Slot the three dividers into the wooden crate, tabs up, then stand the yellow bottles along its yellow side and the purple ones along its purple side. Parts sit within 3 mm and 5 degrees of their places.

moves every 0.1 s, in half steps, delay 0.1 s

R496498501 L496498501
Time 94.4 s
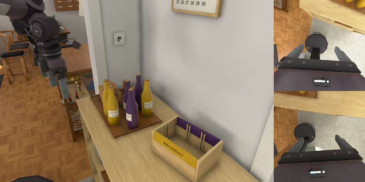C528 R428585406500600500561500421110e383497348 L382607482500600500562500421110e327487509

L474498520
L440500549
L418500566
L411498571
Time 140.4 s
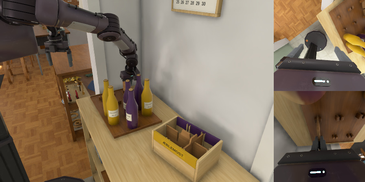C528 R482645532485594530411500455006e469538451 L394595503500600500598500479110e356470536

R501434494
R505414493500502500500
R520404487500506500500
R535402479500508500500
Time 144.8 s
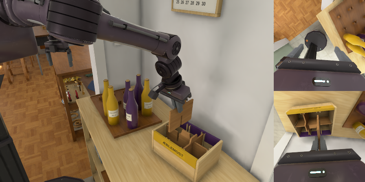C528 R538611410526594522436500577006e468515349 L394595503500600500598500479110e356470536

R492522501505500493500
R490528501507500493500
R492526503507500493500
R492524499505500493500
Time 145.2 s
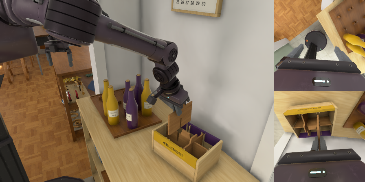C528 R537616411529592525436500577006e468515349 L394595503500600500598500479110e356470536

R492518497505500493500
R491512495
R491508495498500502500
R496508501495500505500
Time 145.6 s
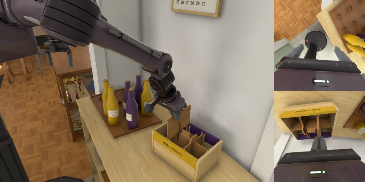C528 R536621410533590528436500577006e467515348 L394595503500600500598500479110e356470536

R501510504493500509500
R503520506493500509500
R503530506493500509500
R503542504
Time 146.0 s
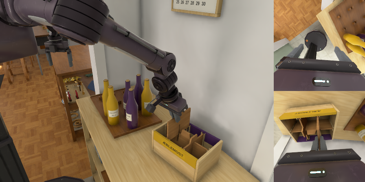C528 R536624411528593523436500577006e471516352 L394595503500600500598500479110e356470536

R500554502
R498564500
R496564501
R496552501
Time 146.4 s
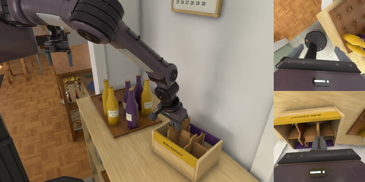C528 R537636411525594522436499577006e478517361 L394595503500600500598500479110e356470536

R498538500
R498522500
R498510500
hold
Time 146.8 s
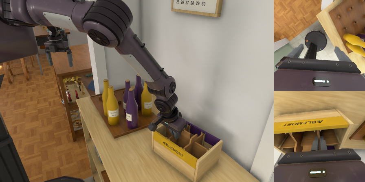C528 R537646411526594522436500577006e482520367 L394595503500600500598500479110e356470536

hold
hold
hold
hold
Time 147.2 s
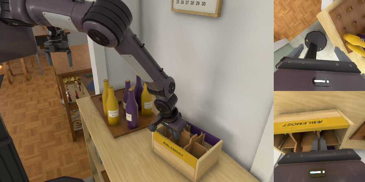C528 R537646411526594522436500577006e482521367 L394595503500600500598500479110e356470536

R496502501498500500525
hold
hold
R498502500
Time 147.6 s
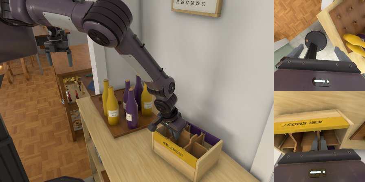C528 R537646411526594521436500577015e482521367 L394595503500600500598500479110e356470536

hold
hold
R496492499
R496480499
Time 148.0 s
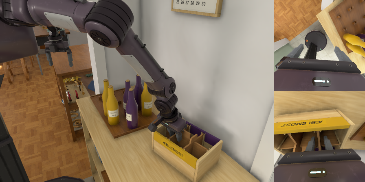C528 R537647412526594521436500577031e482521368 L394595503500600500598500479110e356470536

R498462500
R496438503500502500500
R492424503500506502500
R487432508498512502500
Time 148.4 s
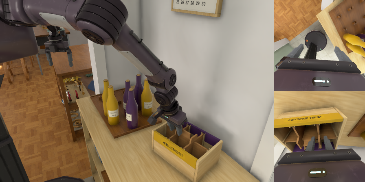C528 R537637412526594521437500577031e479518362 L394595503500600500598500479110e356470536

R482450513497520505500
R476466519497528506500
R473476524497534506523
R473480524495536507500
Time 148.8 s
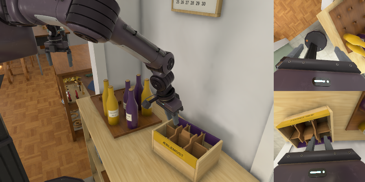C528 R533627415526596515451499587031e476516358 L394595503500600500598500479110e356470536

R473482522495536509500
R473482522497536508500
R473484522497536508500
R472484520499538508500
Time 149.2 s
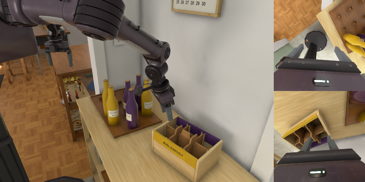C528 R528623420522597506477500597054e478516361 L394595503500600500598500479110e356470536

R472484520499538508500
R472484520499536508500
R472486520499536508500
R474486520501536508500
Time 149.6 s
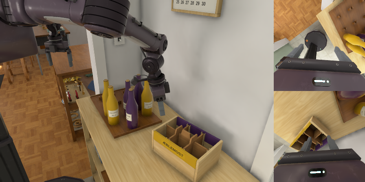C528 R522620425517599499505500600054e481516366 L394595503500600500598500479110e356470536

R474486520501536510500
R474484520501536510500
R474484520501536508500
R474486520503536508500
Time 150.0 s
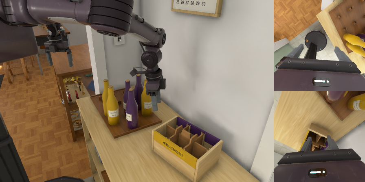C528 R517617429510599497532500595054e483516370 L394595503500600500598500479110e356470536

R474486520503536508500
R474486520505536507500
R475484522505538507500
R477484521505538507500
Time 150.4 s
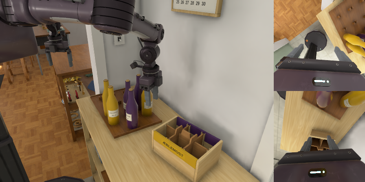C528 R512614434503600498557500582054e484516372 L394595503500600500598500479110e356470536

R477484521505536507500
R477486521507536505500
R475486524507536505500
R475484522507536505500
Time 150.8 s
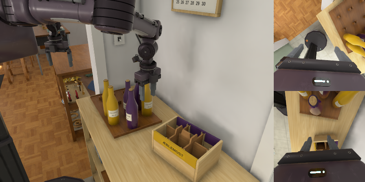C528 R508612439499600503578500562054e485516372 L394595503500600500598500479110e356470536

R475484522507536505500
R477486523508536503500
R477486523508536503500
R477486523508536503500
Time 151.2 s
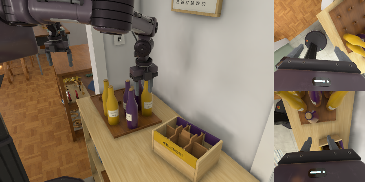C528 R503609444497600509592499539054e484516371 L394595503500600500598500479110e356470536

R475486526508536503500
R475488524508536503500
R475490526508536501500
R475494526508536501500
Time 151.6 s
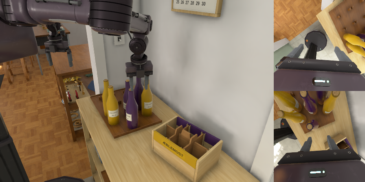C528 R499606449498599516599500511054e483516370 L394595503500600500598500479110e356470536

R473494526508536501500e503498504
R476494528510536499500e503496506
R476496528508534499500
R477498523506528499500
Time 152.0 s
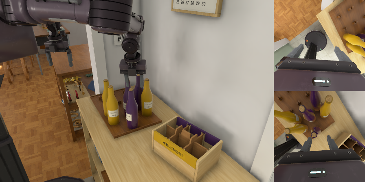C528 R494605455504598522599500484054e483516369 L394595503500600500598500479110e356470536

R480496519506522499500
R486496512504514499500
R489498508502508498500
R493498505502504498500
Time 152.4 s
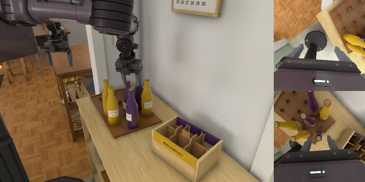C528 R491605459508597524595500469054e484516371 L394595503500600500598500479110e356470536

hold
R498498498500500500500
hold
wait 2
R496510501
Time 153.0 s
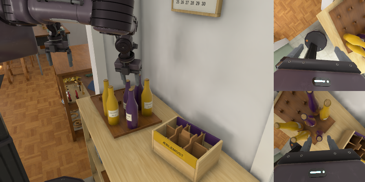C528 R490605459508597525595500468054e484516371 L394595503500600500598500479110e356470536

R496522499
R496538499
R498550498
R498550498
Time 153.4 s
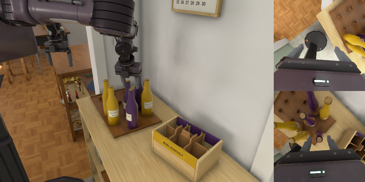C528 R490610459508597524595500468054e485518372 L394595503500600500598500479110e356470536

R496544499
R496534499
R498522498
R496510501
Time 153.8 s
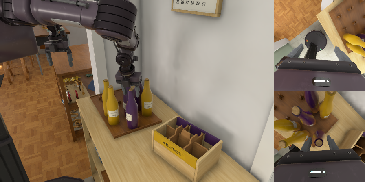C528 R490620459508597524595500468054e485520374 L394595503500600500598500479110e356470536

hold
hold
R498498498500500500460
R498498498500500500460
R498498500500500500460
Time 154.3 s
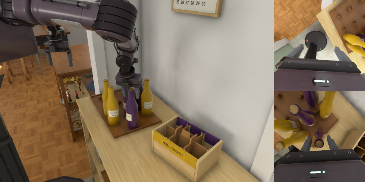C528 R490622459508597524595500468054e485521375 L394595503500600500598500479110e356470536

hold
hold
R498498498500500500460
R498498498
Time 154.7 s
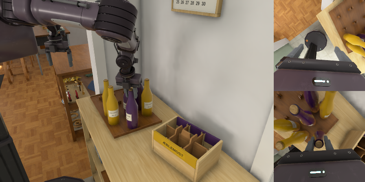C528 R490622459508597524595500468029e485521375 L394595503500600500598500479110e356470536

hold
hold
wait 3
R498482500
R498464498
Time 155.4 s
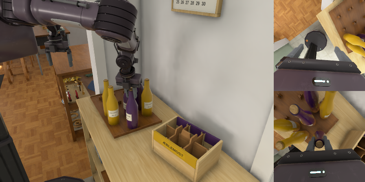C528 R490622459508597524595500468028e485521375 L394595503500600500598500479110e356470536

R506440497
R512424488502504498500
R534424471502510498500
R554432456500514500500
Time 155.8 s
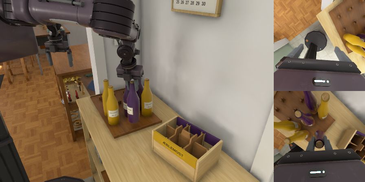C528 R493609457509597524594500466028e484518371 L394595503500600500598500479110e356470536

R567438448500516500500
R569440446500518498500
R569440446500520498500
R569442446502522498500
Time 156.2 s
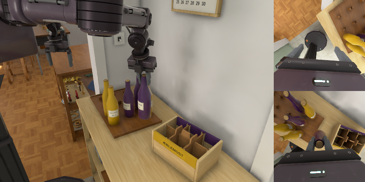C528 R508597445511597522589500455028e479514361 L394595503500600500598500479110e356470536

R573450441502524498500
R574462439500524498500
R578478437500526498500
R582490434500528500500
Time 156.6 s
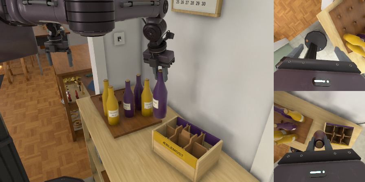C528 R525588432516597520580500439028e475513356 L394595503500600500598500479110e356470536

R584494434500528500500
R582494436500526498500
R578494435500526498500
R578492435500524498500
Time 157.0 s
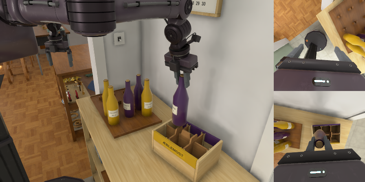C528 R544588418519597517565500424028e475513357 L394595503500600500598500479110e356470536

R576492437500522498500
R573494441500520498500e525498537 Le504502499
R560494451500516500500
R545490463500512498500
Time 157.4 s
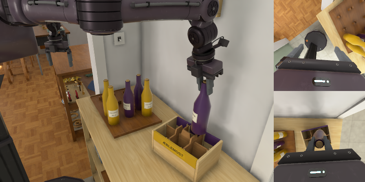C528 R561588404522597514552500415028e479513361 L394595503500600500598500479110e356470536

R525494476500508498500
R514492486
R503492494500502500500
hold
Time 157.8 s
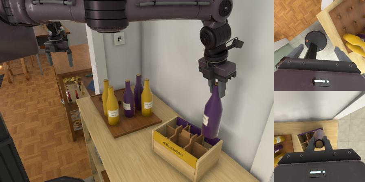C528 R568588399523597513548500412028e481513366 L394595503500600500598500479110e355470536

hold
hold
hold
R492504501498500500500
R490516501498500502500
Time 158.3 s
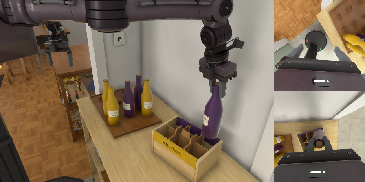C528 R568588399523597512547500412028e482513366 L394595503500600500598500479110e356470536

R490526501
R492530501
R494530499
R494526499
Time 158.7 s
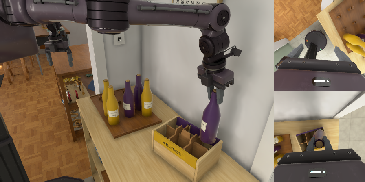C528 R567596399521597512547500412028e482514367 L394595503500600500598500479110e356470536

R494530499
R494540499
R496552499
R496560501
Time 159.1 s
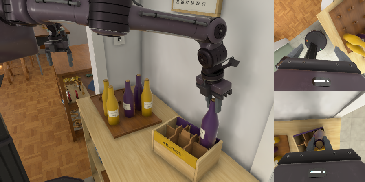C528 R567605399522597512547500412028e483516368 L394595503500600500598500479110e356470536

R494562499
R494556499
R494538499
R494522499
